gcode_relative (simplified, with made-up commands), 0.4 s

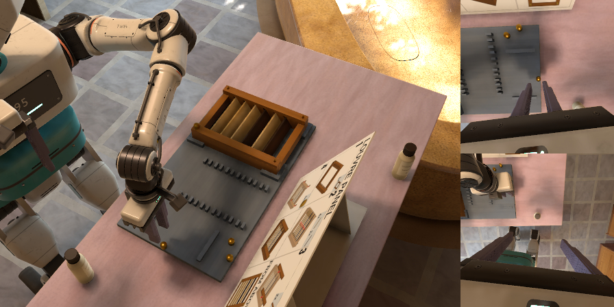R 349 -130 332, 0 0 -100, 0 -100 0, 128. L 484 43 81, -1 0 -100, 27 -96 -1, 29. Base. Camera 957 -227 1023, -41 45 -79, 77 64 -3

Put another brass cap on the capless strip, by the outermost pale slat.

T2 G91 G1 X2.1 Y-2.5 Z-15.8
